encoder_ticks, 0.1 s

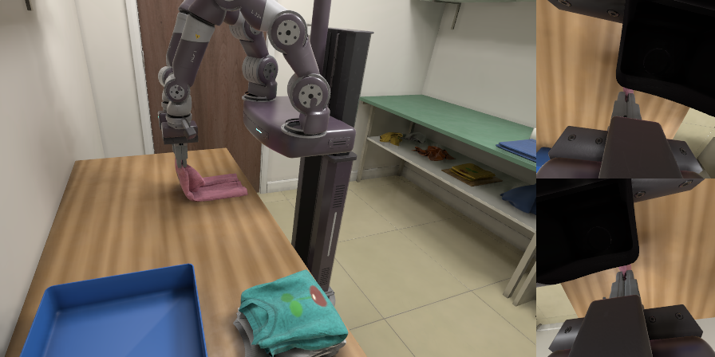R joints -20 25 23 108 12 23 -81, 390 -51 918, 0 8 -100, 100 0 0, 5. L joints -19 26 21 110 12 22 -81, 391 54 916, 0 -8 -100, -100 0 0, 5. Torso joints 725. Base. Camera 484 964 1326, -34 -82 -45, -93 36 5
1821,2330,2308,3277,2182,2312,1125,5,1827,2342,2289,3294,2184,2299,1121,5,725,0,0,2048

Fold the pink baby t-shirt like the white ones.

1820,2328,2309,3280,2182,2311,1126,7,1826,2339,2290,3297,2184,2298,1122,7,725,-2,0,2048
